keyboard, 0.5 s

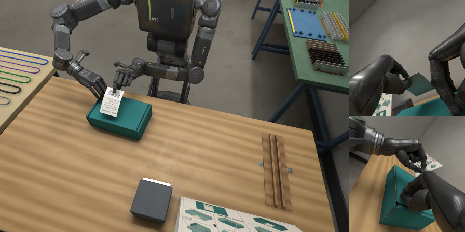R -285 667 582, 41 88 -22, 77 -47 -43, 0, tips 14 47 121, 23 50 125, 4 50 125, -12 50 122, -28 53 109. L -218 599 537, -28 31 -91, 1 95 32, 0, tips 15 -44 123, 16 -55 124, 6 -45 63, -10 -43 56, -22 -41 51. Base. Camera 762, 4 82 57, 100 -5 0

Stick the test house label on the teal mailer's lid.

R> f7 thumb -1 -12 5 index 1 6 3 middle 0 3 2
